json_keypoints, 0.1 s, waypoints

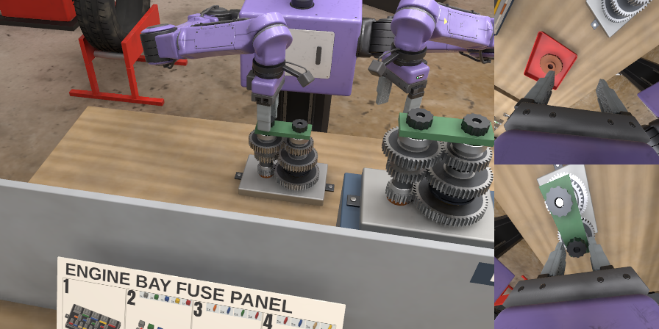R 476 -32 994, 1 -1 -100, 99 -15 1, 44. L 452 247 1037, 0 0 -100, -82 -57 0, 80. Base. Camera 1388 94 1662, -74 -14 -66, -18 98 -1
{"right": {"points": [475.5, -31.7, 1113.8, 444.8, -27.7, 993.6, 508.2, -37.2, 994.1]}, "left": {"points": [452.7, 247.0, 1157.4, 411.4, 218.7, 1037.5, 493.4, 275.5, 1037.4]}, "base": [0.0, 0.0, 0.000]}

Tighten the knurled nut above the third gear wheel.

{"right": {"points": [475.2, -32.3, 1112.9, 444.1, -31.6, 992.6, 508.1, -35.1, 993.2]}, "left": {"points": [452.2, 246.8, 1157.2, 411.8, 218.4, 1037.0, 493.1, 276.2, 1037.5]}}
